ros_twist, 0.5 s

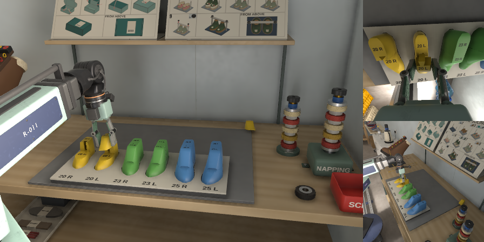R 498 225 94, 7 -10 -99, 59 -80 12, 38. Base. Camera 38 -641 532, 63 68 -37, 73 -68 -2

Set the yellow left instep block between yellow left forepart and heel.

twist: {linear: {x: 0.003, y: -0.002, z: -0.009}, angular: {x: 0.20, y: 0.15, z: 0.01}}
gripper: {position: 0.026}
cmd_vel: {linear: {x: 0.000, y: 0.000}, angular: {z: 0.000}}
